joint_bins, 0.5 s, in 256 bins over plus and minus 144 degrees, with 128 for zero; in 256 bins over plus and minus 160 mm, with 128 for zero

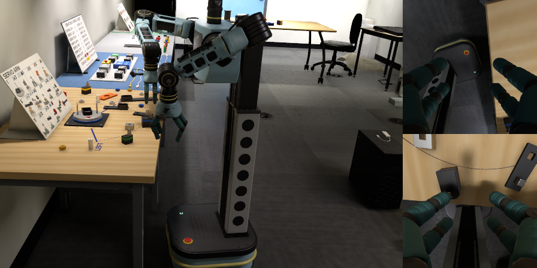R joints 99 25 -108 125 -91 74 11, 314 -33 117, 0 0 -100, -4 -100 0, 45, tips 19 -31 131, 19 31 131, -19 31 131, -19 -31 131. L joints 30 121 -55 123 115 -62 162, 280 438 136, -6 -17 -98, 94 -34 0, 54, tips 19 35 131, 19 -35 131, -19 -35 131, -19 35 131. Torso joints 702. Base. Camera 431 1759 674, -18 -91 -37, -98 17 6

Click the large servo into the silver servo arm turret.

128 128 128 128 128 128 128 103 128 128 128 128 128 128 128 128 128 128 128 128 128 128 128 128 128 128 128 124 128 128 128 128 128 128 128 128 128 128 128 128 128 137 131 134
